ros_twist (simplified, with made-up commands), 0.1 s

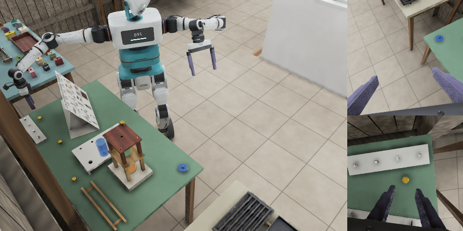R 218 -760 866, 0 0 -100, -97 -23 0, 48. L 490 331 1130, 49 9 -87, 17 -98 0, 128. Base. Camera 1744 -115 2112, -69 14 -72, 23 97 -3

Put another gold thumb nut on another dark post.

right_twist: {linear: {x: -0.003, y: -0.003, z: -0.179}, angular: {x: 0.00, y: 0.00, z: 0.51}}
right_gripper: {position: 0.048}
left_twist: {linear: {x: 0.000, y: 0.000, z: 0.000}, angular: {x: 0.00, y: 0.00, z: 0.00}}
left_gripper: {position: 0.128}
cmd_vel: {linear: {x: 0.000, y: 0.000}, angular: {z: 0.00}}
